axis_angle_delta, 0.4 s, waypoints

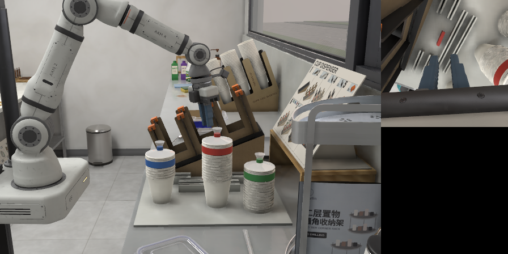R 593 113 224, 14 1 -99, 56 -82 7, 17. Camera 602 -1214 573, -5 96 -26, 100 5 -1

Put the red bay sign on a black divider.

position: 1.8 -0.5 -11.1; rotation: 0.08 0.23 -0.97 25.2
